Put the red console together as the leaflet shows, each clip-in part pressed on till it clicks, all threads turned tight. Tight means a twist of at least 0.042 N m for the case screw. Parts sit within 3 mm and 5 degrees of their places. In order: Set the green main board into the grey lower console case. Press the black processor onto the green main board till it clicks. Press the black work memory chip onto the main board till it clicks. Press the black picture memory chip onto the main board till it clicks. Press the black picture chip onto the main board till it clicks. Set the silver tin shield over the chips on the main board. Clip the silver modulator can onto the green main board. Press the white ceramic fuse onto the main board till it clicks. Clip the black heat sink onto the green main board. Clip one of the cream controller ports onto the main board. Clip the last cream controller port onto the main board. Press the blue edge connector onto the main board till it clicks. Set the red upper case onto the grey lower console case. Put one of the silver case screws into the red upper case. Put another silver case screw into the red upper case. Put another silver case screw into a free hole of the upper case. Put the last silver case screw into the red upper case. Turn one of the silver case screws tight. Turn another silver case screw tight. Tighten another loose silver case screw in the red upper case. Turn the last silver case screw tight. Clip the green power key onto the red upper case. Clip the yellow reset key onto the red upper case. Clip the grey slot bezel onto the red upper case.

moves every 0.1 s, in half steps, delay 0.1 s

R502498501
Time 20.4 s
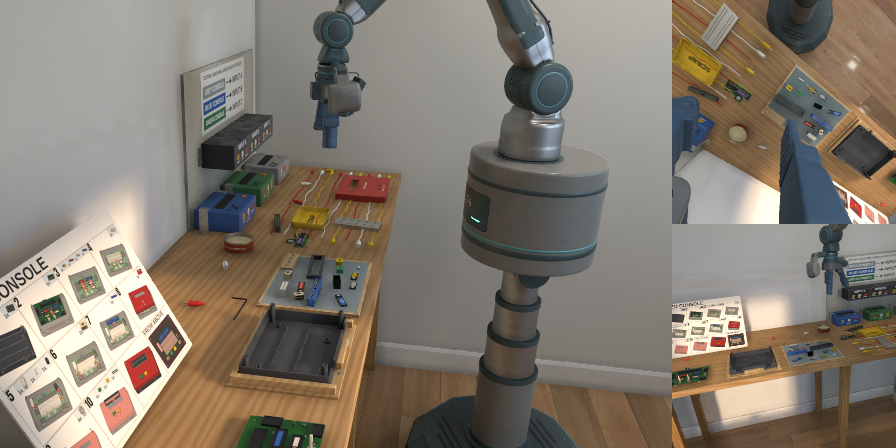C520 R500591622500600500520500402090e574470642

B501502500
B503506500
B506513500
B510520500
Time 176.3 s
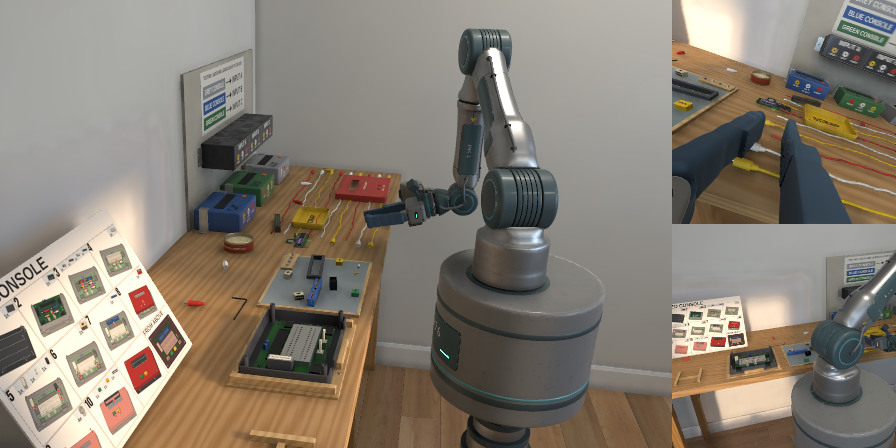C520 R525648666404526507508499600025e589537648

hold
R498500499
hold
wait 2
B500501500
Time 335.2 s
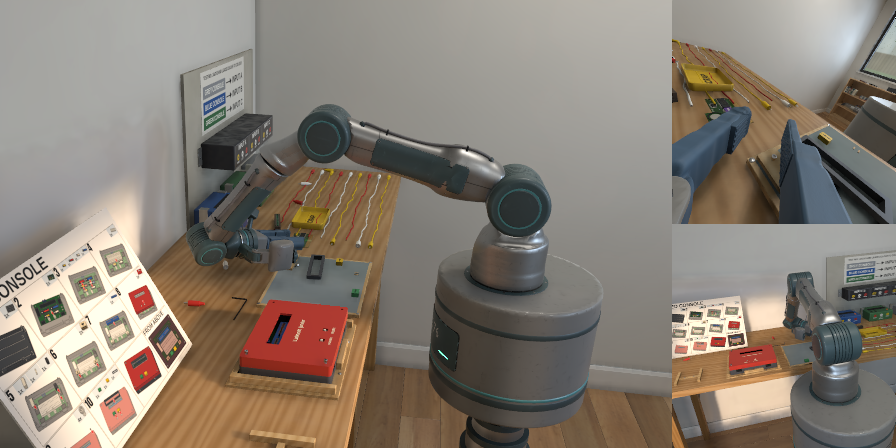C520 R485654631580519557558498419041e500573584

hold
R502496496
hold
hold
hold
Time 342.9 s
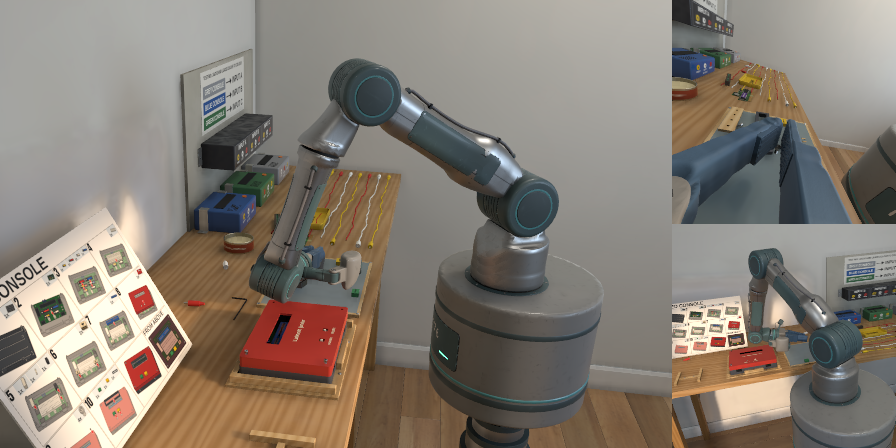C520 R497643586523519595597499476004e519543536

R522486413500464500500
R522486413500464500500
R522486415500464500500
R522486415500464500500
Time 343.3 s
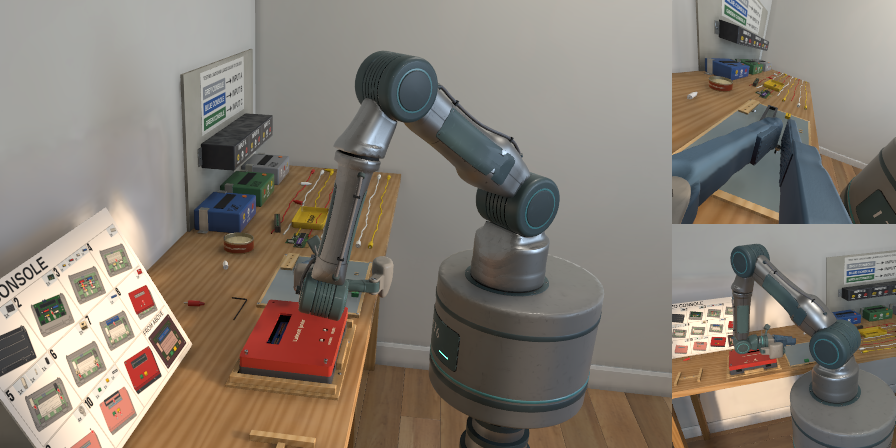C520 R502640568496518598600499505004e532538521

R521490417500464500500
R519502425498466499500
R516516437498472499500
R511530461500484500500
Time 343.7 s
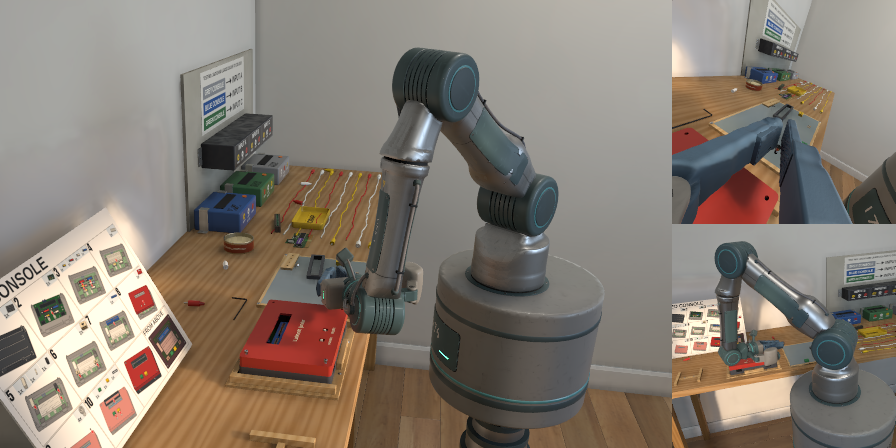C520 R506640551470519594595499530004e545537509

R506534483500492500500
R502524496
hold
hold
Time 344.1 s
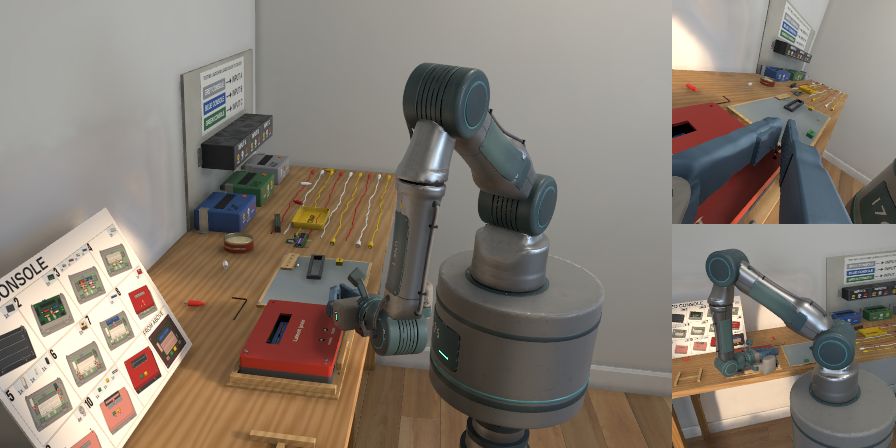C520 R507646546465518592593499536004e544541505

hold
hold
hold
R500498504
hold
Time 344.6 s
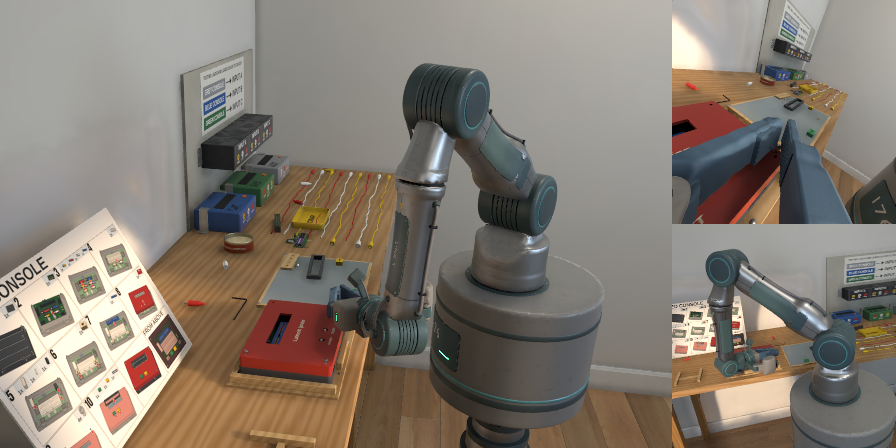C520 R507646547465518592593499536004e544541505

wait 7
R502498501
R504500500
hold
hold
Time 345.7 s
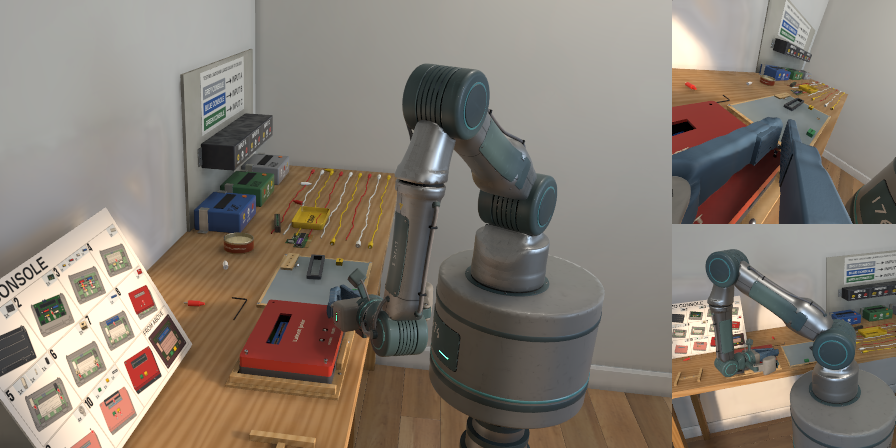C520 R508646546465518592593499536004e545541504

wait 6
R502502501
R502506501
R502506501
R501504503
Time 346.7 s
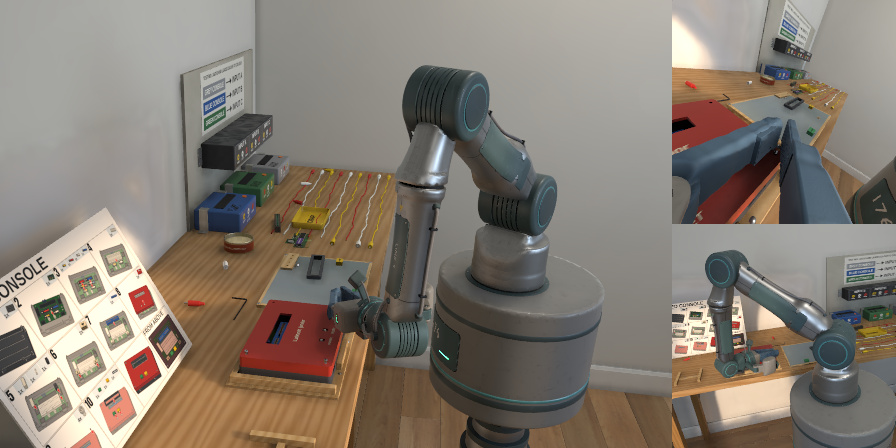C520 R508647546465518592593499536004e544542504

R501502503
hold
hold
hold
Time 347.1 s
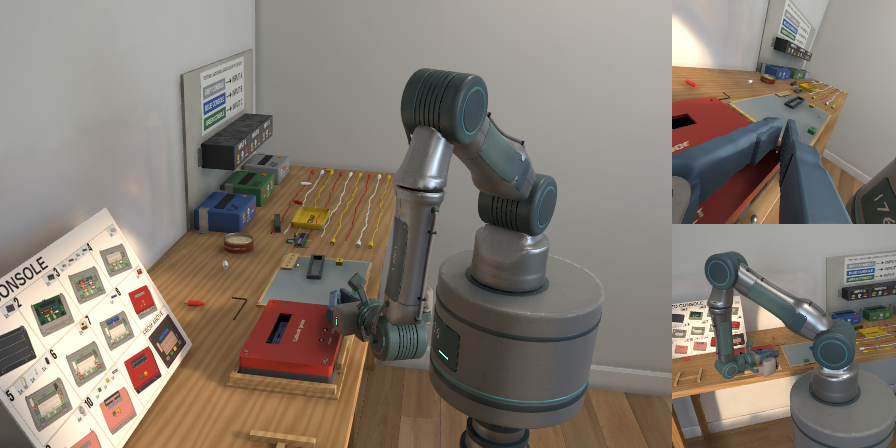C520 R507648546465518592593499536004e544543504

R503498503500500500507
hold
hold
R502498501
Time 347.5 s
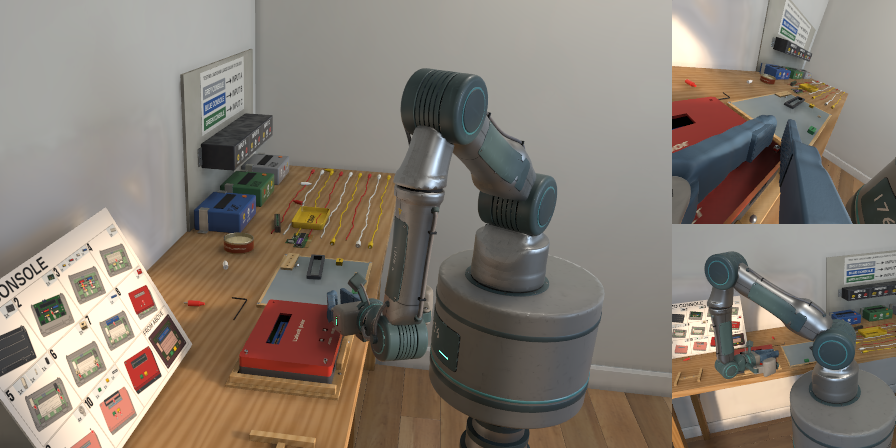C520 R508648547465518592593499536013e544543504

hold
R502496501
R503490503
R503482503
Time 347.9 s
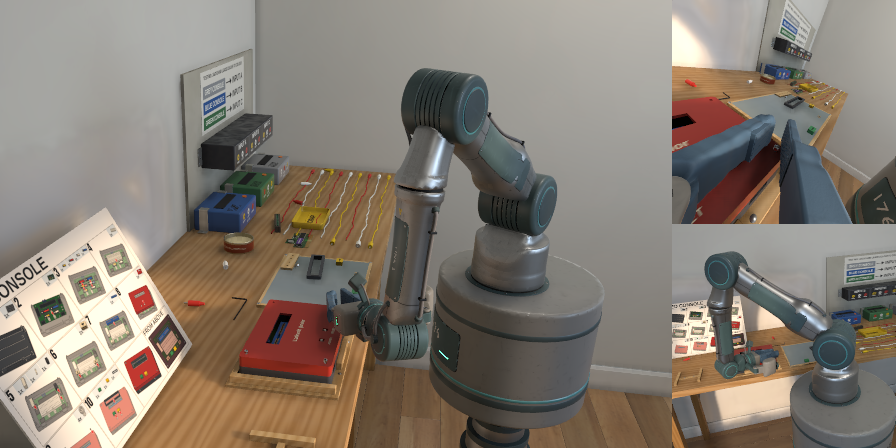C520 R508647546465518592593499536013e544542504

R498476504496498498500
R492476503493494492500
R484480506487488485503
R477488507482484481503
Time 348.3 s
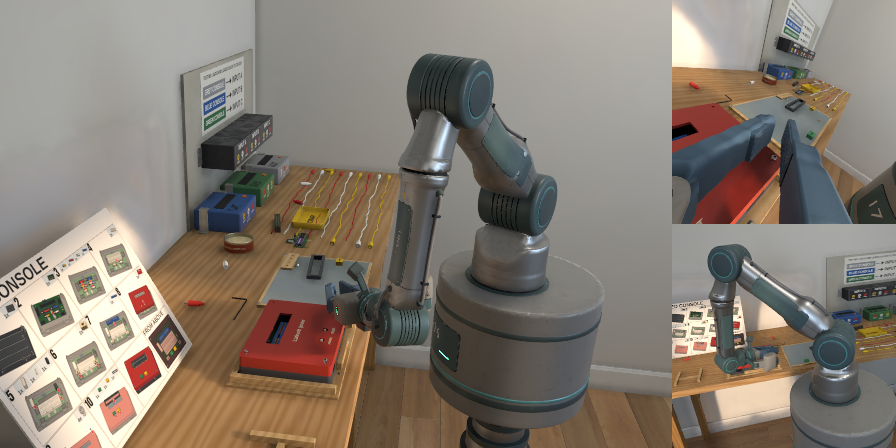C520 R506643547462525589592496540014e547535509

R474494508480482477500
R473498505479480475500
R473500505477480474500
R473500505476480476500
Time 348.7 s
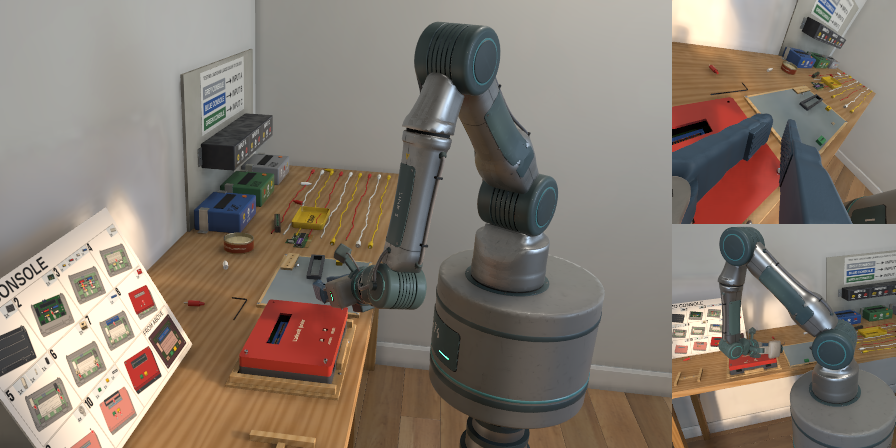C520 R500643548457545578583486553016e550524521

R473500505478480476500
R476502504479480475500
R476502504479482475500
R476502504478482476500
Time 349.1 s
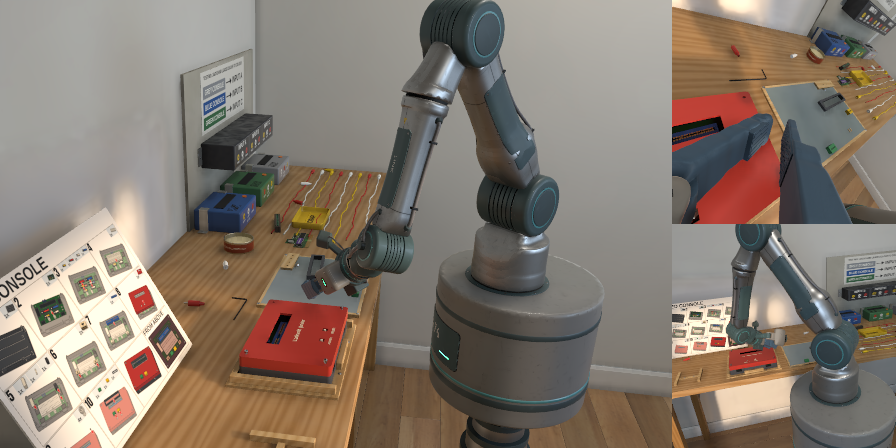C520 R494643548457564564572481567016e553516533

R476502504476480476500
R476500504476480476500
R476500504478480476500
R476500504479480475500
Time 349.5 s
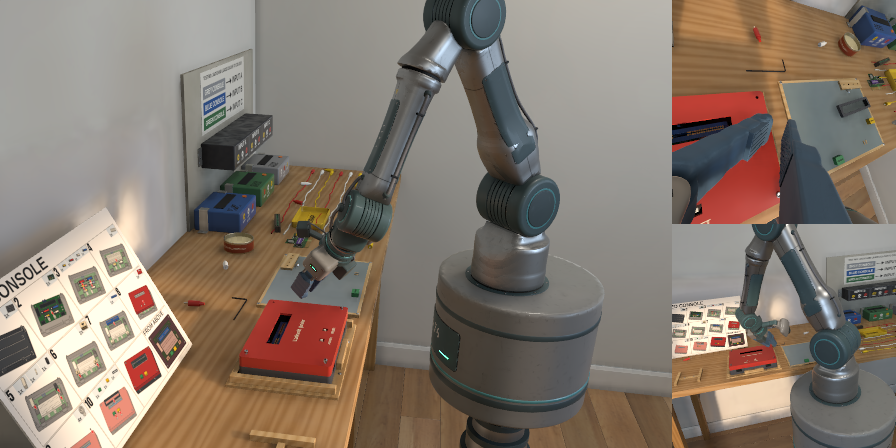C520 R488644549463580546558481579016e556511544

R476500504479482475500
R476498504478482476500
R477500502478480476500
R478500505479480475500
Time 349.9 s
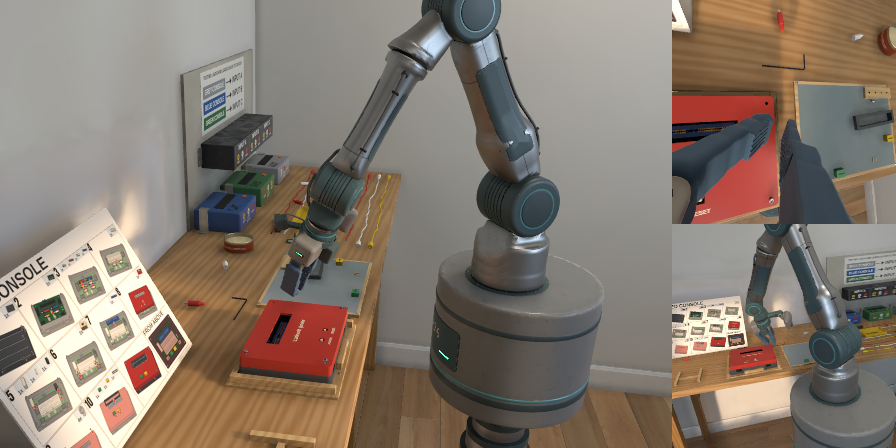C520 R483645550474592528543485589016e555509552

R476500504479480475500
R476500504478480476500
R479502503478480476500
R480506504480480476500
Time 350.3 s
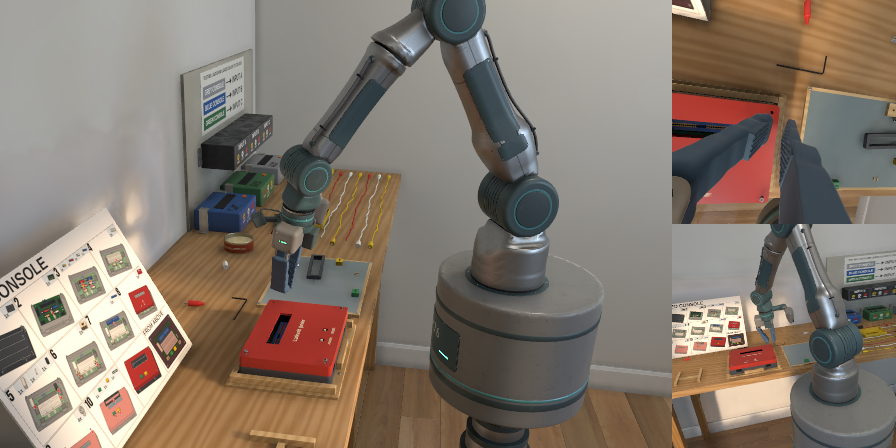C520 R478645550489599511527493596016e549511558

R484510501483484479500
R488514501487488485500
R496512500490492493500
R500506500
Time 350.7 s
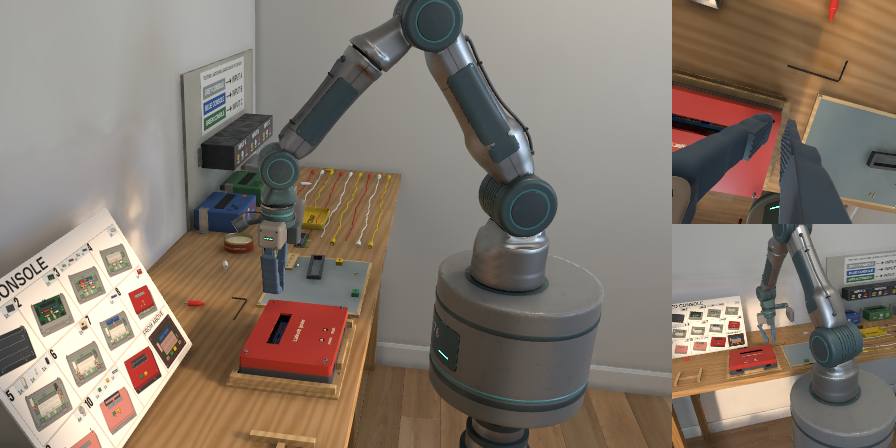C520 R475648551500600500518500598016e542515561

hold
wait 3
R503498499
R503498499501500498500
hold
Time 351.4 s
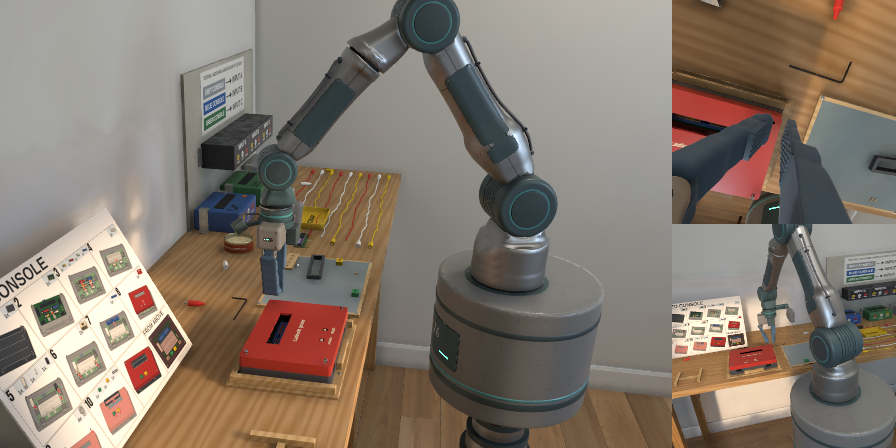C520 R475648550500600500517500598016e541516561

hold
hold
hold
B498494500
B494484500
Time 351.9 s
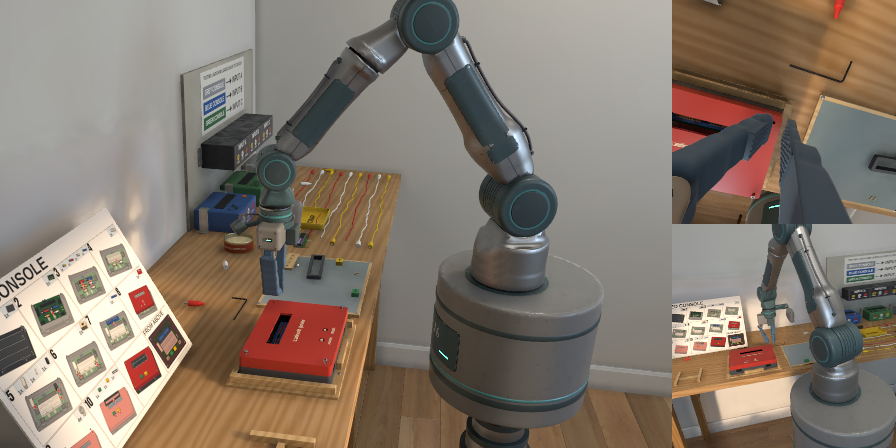C520 R475648550501600500517500598016e541516561

B489472500
B484461501
B481452501
B478446501
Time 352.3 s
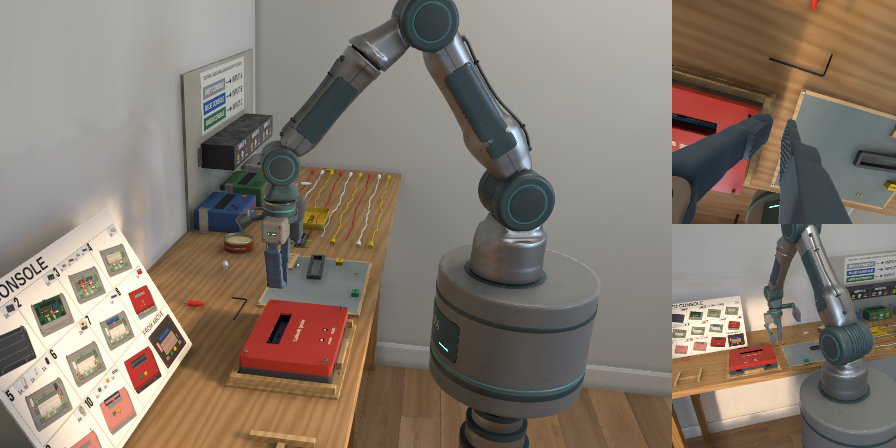C520 R477648564501600500517500599016e544516577

B476441500
B475438501
B476438501
B477440501
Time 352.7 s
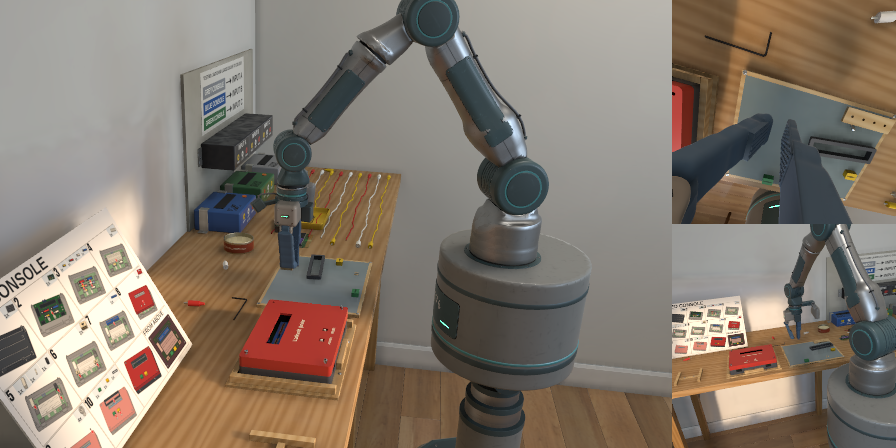C520 R482648590501600500517500599016e549516604

B478445500
R503498499 B481452500
B485461500
B489472500
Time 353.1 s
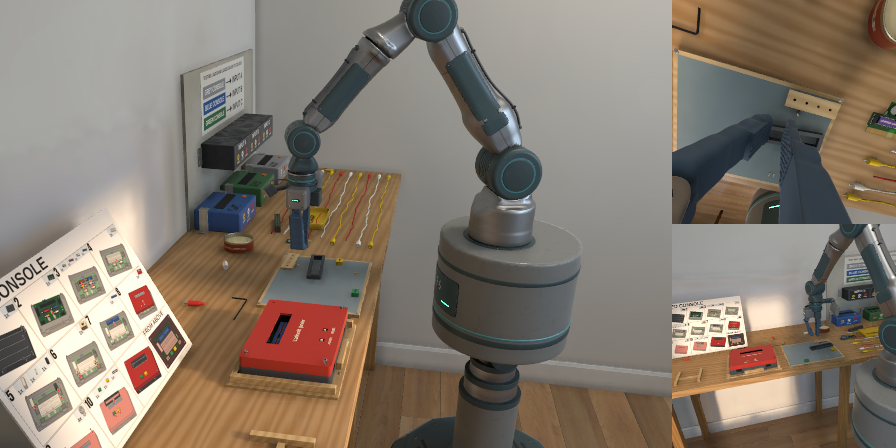C520 R486648614501600500517500599016e552516626

B493484500
hold
hold
hold
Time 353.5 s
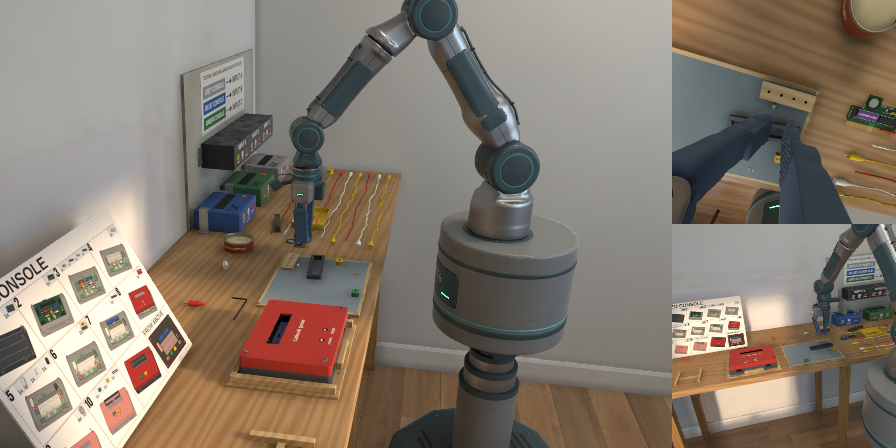C520 R487648620501600500517500599016e553516630

hold
R504518500
R505540498
R505548498
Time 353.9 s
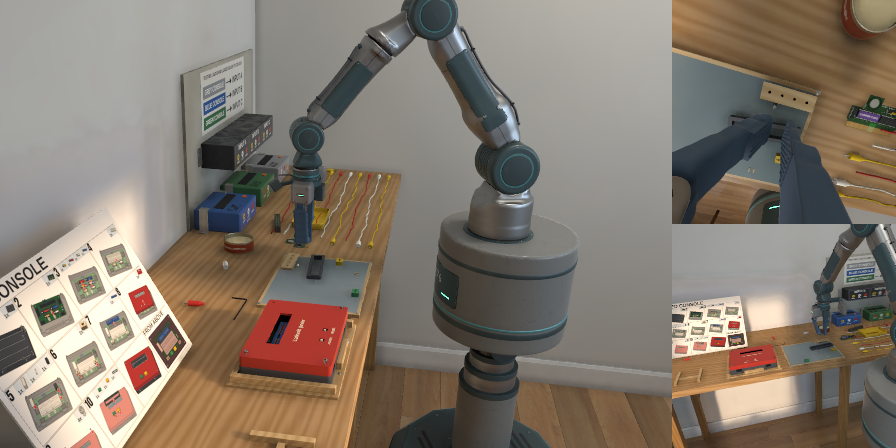C520 R487651620501600500517500599016e550517630

R503536499499502502500
R503518499
hold
hold
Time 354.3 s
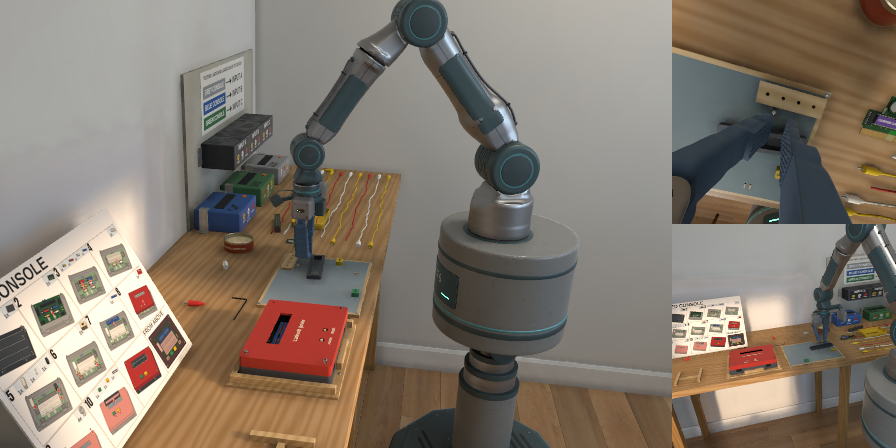C520 R487658619500600500518500598016e548520629

R502498501
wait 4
R495504491500498500500
R490508484
R492506488502498501500
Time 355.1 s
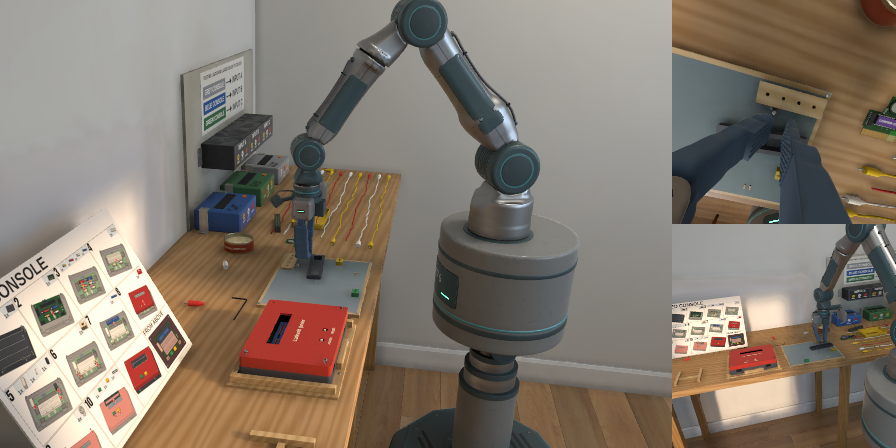C520 R487659618500600500517500599016e546521628

R497500497
hold
hold
hold
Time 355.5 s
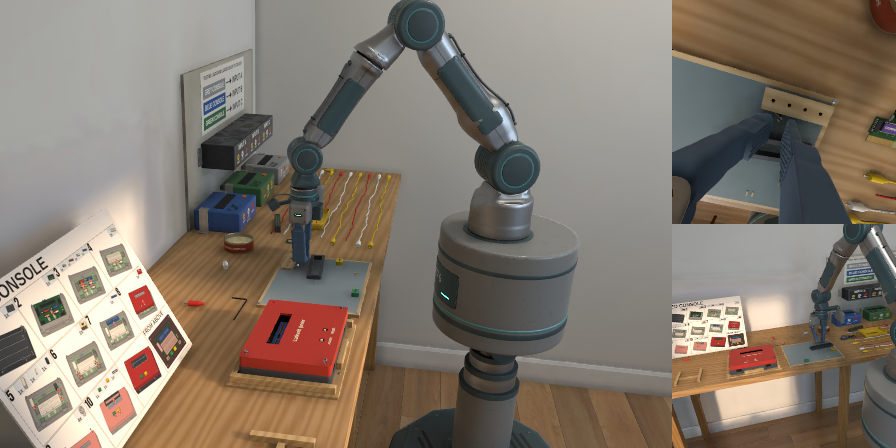C520 R486660617500600500517500599016e546521628

R503504499
R503510499
R502512501
R502510501
R502506501
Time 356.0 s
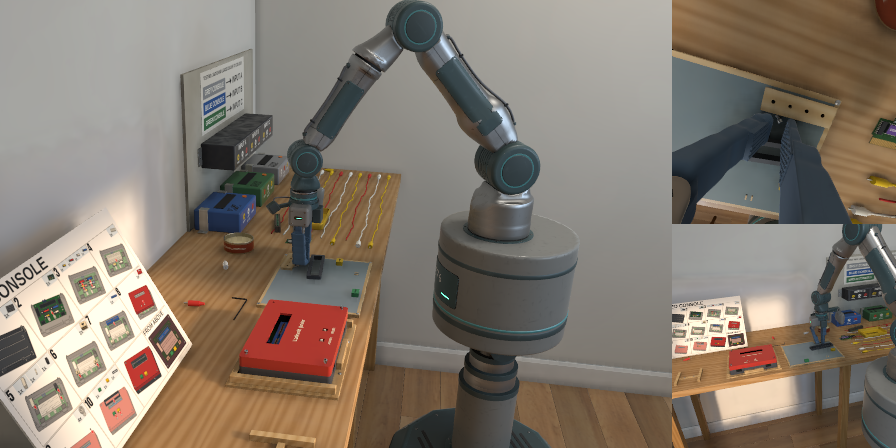C520 R486662617500600500516500599016e544522627

R500504500
hold
hold
hold
hold
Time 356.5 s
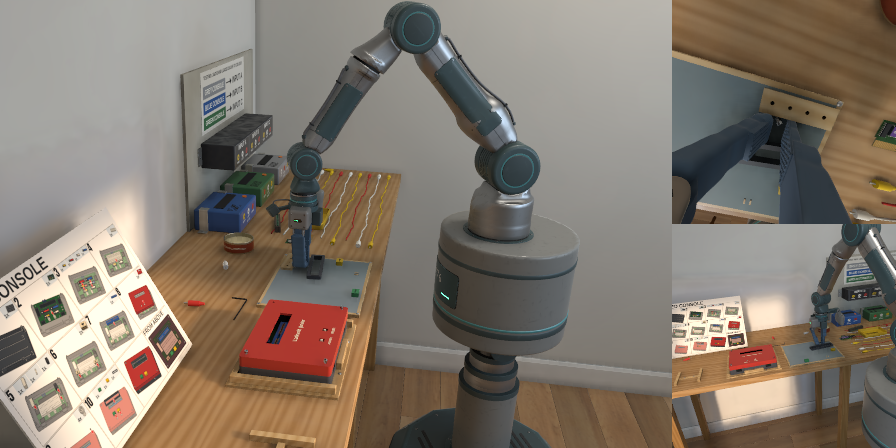C520 R486663617500600500516500599016e544523627

hold
R502498496
R501498494
R502498492
R502498492
R502498492
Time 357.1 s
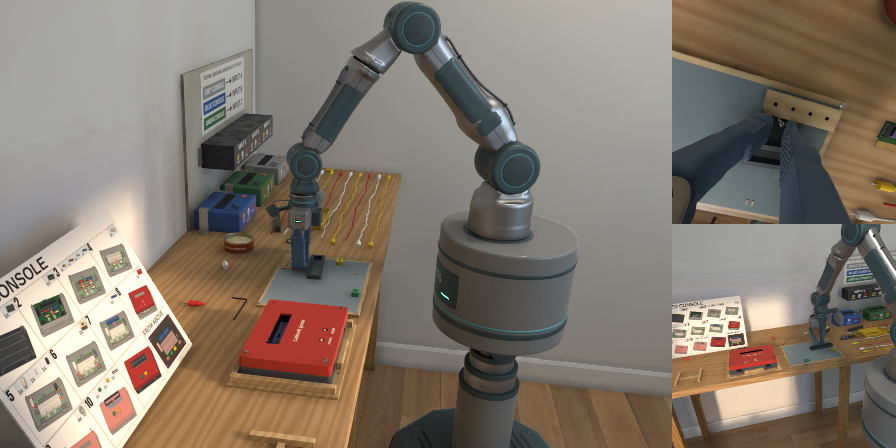C520 R485663616500600501516499599016e544523627

R499498493
R499498493
R501498494
R502498492
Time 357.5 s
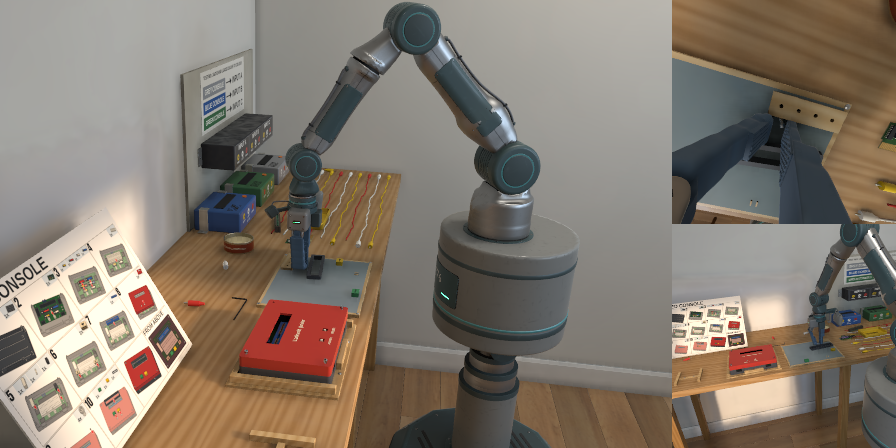C520 R485663614500600500516500599016e544523626

R502498492
R500498491
R501498494
hold
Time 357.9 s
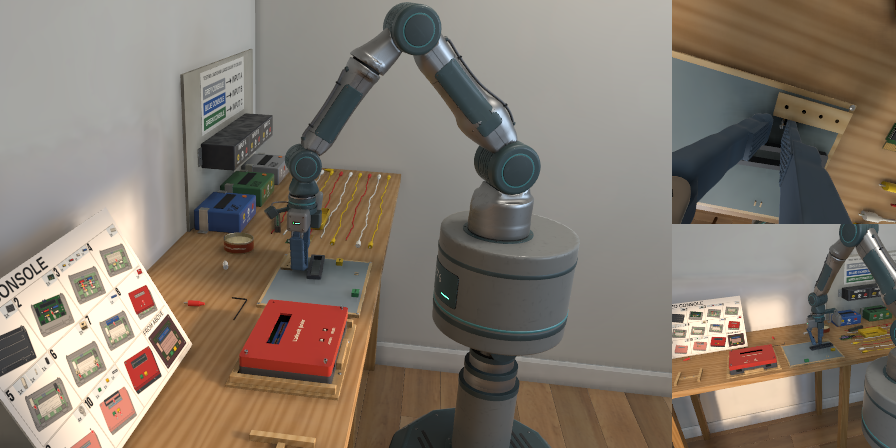C520 R485663613500600501517499599016e543523625

hold
hold
hold
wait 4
R500498496
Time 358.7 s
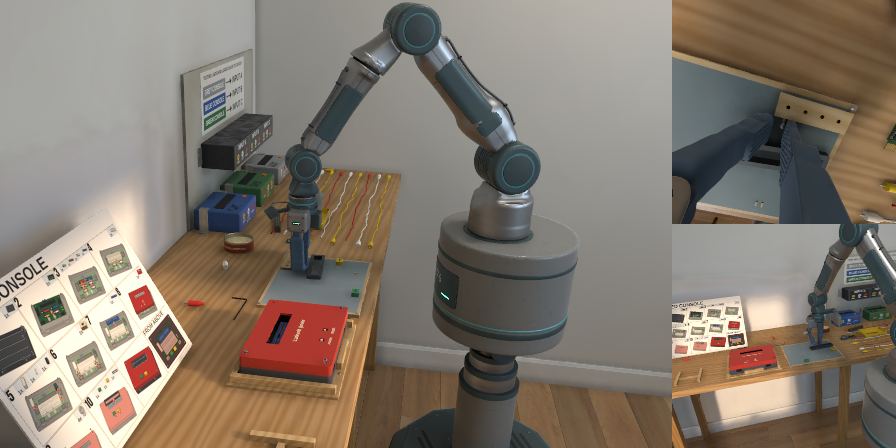C520 R485663613500600500516500599016e544523625

R500498491
R500498487
R500498487
R499498488
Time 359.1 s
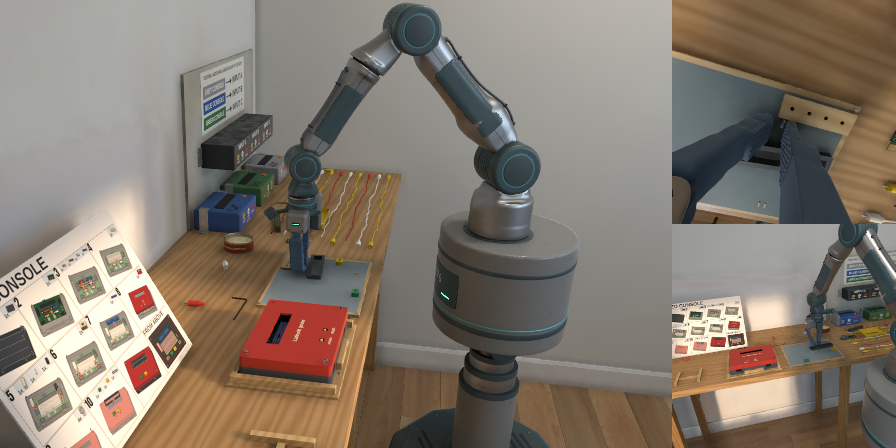C520 R485663610500600501516499599016e543524624

R499498488
R500498487
R500498487
R499498488
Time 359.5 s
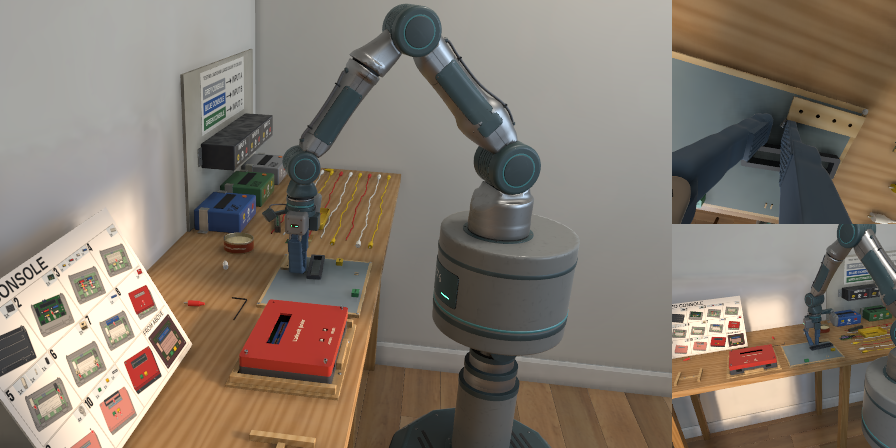C520 R484663608500600501516499599016e543524622

R499498488
R498498486
R500498487
R499498488
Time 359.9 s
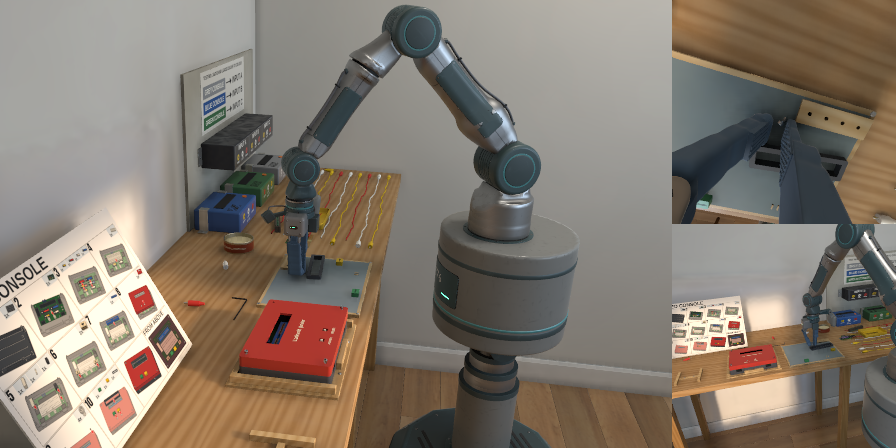C520 R484663605500600501516499599016e543525621

R499498488
R500498487
R500498487
R500498487
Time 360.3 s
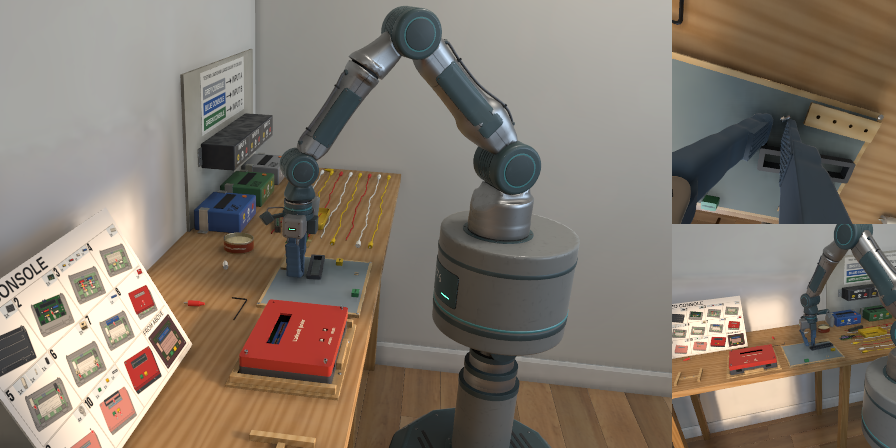C520 R483663602500600501516499599016e543525619

R499498488
R501498489
R501498489
R499498488
